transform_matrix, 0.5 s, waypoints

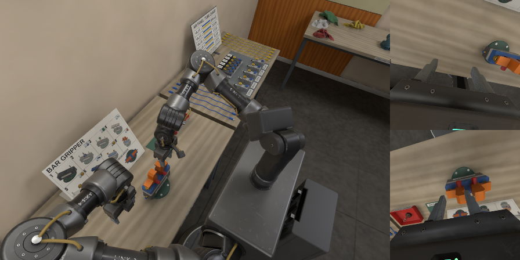R 421 -54 1028, 1 0 -100, -4 100 0, 45. L 422 212 1027, 0 0 -100, 3 -100 0, 79. Base. Camera 103 384 1886, 27 -59 -76, -86 -50 9
right matrix: -0.999 -0.037 0.007 0.421 -0.037 0.999 -0.002 -0.054 -0.007 -0.003 -1.000 1.028; gripper: 0.045
left matrix: 0.999 0.034 0.003 0.422 0.034 -0.999 0.000 0.212 0.003 0.001 -1.000 1.027; gripper: 0.079
base: 0.000 0.000 0.000

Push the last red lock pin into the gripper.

right matrix: -1.000 -0.027 -0.001 0.432 -0.027 1.000 0.004 -0.183 0.001 0.004 -1.000 1.041; gripper: 0.082
left matrix: 1.000 0.023 -0.001 0.422 0.023 -1.000 -0.003 0.210 -0.001 0.003 -1.000 1.028
base: 0.000 0.000 0.001
